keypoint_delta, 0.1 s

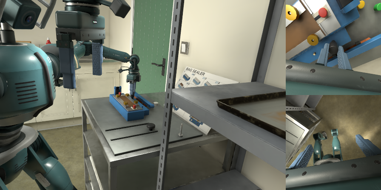R -116 98 408, 0 100 0, -21 0 -98, 110. L -45 383 1206, -1 100 0, 33 1 94, 23. Base. Camera 481, 2 31 95, 100 -5 0

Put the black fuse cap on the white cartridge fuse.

R500500500 L500503500492501479507501521
